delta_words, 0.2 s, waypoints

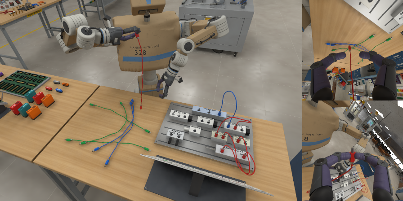R -73 341 817, 80 20 57, 55 -63 -55, 7, tips 0 -12 129, 0 11 130. L 15 695 803, -46 88 -10, 22 0 -98, 30, tips 0 24 130, 0 -23 131. Base. Camera 871, -3 68 73, 100 4 0

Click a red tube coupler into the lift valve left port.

R left 3 tipaway 0 close 7t500513492i500478483 L left 2 close 1t500500500i500500500 B501520476
